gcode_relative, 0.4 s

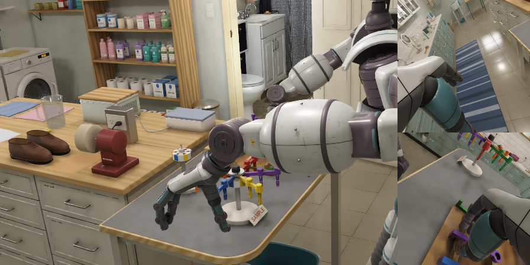R 473 -455 53, 0 0 -100, 21 98 0, 26, tips 21 34 153, 30 80 155, 6 80 155. L 423 601 335, 0 0 -100, -100 0 0, 119, tips 21 14 152, 30 -130 154, 6 -130 154. Base. Camera 2 1582 952, 35 -87 -35, -94 -33 -9

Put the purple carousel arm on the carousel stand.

T1 G91 G1 X0.0 Y0.0 Z0.0 A0.0 B0.0 C0.0 S12.4
T1 M100 (thumb) 0.1 4.6 0.2
T1 M100 (index) 0.0 -7.7 0.1
T1 M100 (middle) 0.0 -6.6 0.0
